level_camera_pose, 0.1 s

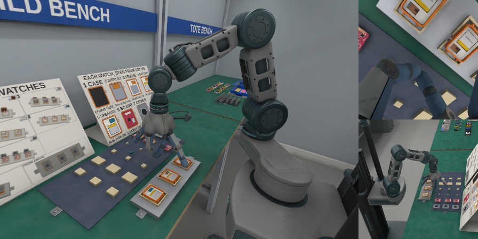R -40 391 545, 2 100 -1, -56 0 -83, 0, tips 0 -8 157, 112 0 147, 0 8 158, -112 0 148. Base. Camera 1253, 4 42 90, 100 -9 0
R490598386502600499444500417000t500500500i500500500m500500500r500500500 B500500500

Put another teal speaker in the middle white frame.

R495599377503600498448500414000t500503499m500495498r501500501
